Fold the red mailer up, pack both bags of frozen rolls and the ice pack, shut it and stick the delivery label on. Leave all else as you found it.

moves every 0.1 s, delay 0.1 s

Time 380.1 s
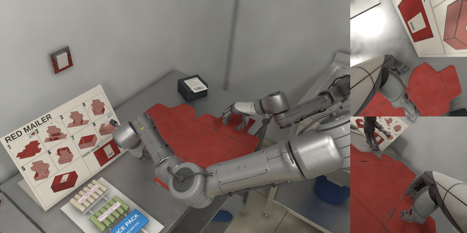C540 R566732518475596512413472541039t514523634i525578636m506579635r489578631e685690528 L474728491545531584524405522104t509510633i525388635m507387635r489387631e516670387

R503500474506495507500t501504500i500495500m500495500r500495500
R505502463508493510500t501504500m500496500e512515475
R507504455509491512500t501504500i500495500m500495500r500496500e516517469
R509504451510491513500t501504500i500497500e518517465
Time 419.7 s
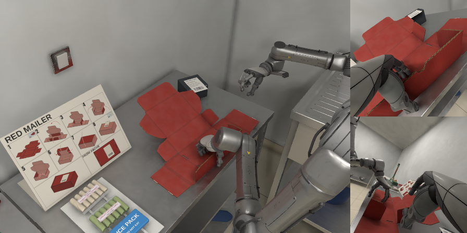C540 R581708546452570448435431468023t515523622i517578623m507547580r489543571e694671543 L542743481510599504556498417073t511495634i525406635m506406633r489410631e559706371

hold
hold
R504514503506500495500
R506528506511500490500
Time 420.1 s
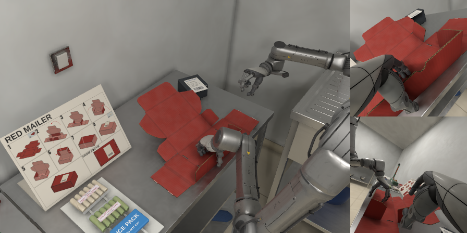C540 R581709546452571448434432467023t515523622i517578623m507547580r489543571e694671543 L542743481510599504556498417073t511495634i525406635m506406633r489410631e559706371

R507534506512500489500
R506534506512500489500
R506536505512500490500e495495505
R505537504510500491500
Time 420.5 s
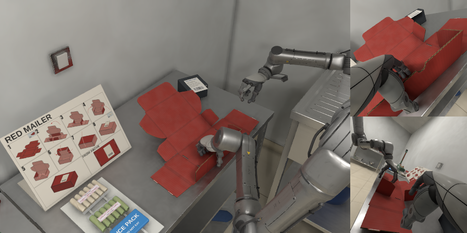C540 R585724549465586462425450456024t515523622i517578623m507547580r489543571e693669544 L542743481510599504556498417073t511495634i525406635m506406633r489410631e559706371

R502540501506500494500
R499539498503500498500
R498529496
R497516495
